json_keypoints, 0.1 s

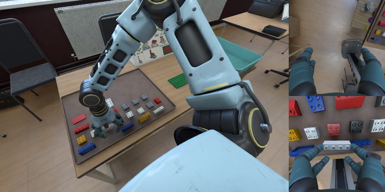R 368 -96 66, -11 3 -99, -30 -95 0, 59, tips 19 -38 131, 19 38 131, -19 28 130, -19 -28 130. L 397 340 314, 0 0 -100, 0 -100 0, 112, tips 19 66 131, 19 -66 131, -19 -66 131, -19 66 131. Head -44 50. Camera 109 -52 556, 46 -45 -77, -70 -72 0
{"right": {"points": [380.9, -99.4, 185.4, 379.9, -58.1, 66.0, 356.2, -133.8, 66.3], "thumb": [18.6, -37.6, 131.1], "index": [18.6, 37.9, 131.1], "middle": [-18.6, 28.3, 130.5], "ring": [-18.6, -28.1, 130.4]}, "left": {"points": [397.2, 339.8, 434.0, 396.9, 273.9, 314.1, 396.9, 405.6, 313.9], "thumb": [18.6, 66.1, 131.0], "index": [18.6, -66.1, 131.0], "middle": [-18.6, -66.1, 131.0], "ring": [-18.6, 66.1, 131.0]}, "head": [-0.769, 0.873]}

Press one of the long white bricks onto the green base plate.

{"right": {"points": [396.2, -119.4, 191.8, 393.0, -85.2, 72.4, 373.7, -146.6, 72.7], "thumb": [18.6, -34.5, 131.1], "index": [18.6, 31.7, 131.1], "middle": [-18.6, 31.8, 131.3], "ring": [-18.6, -31.6, 131.2]}, "left": {"points": [397.2, 339.7, 434.1, 397.0, 273.7, 314.2, 396.8, 405.4, 314.0]}}
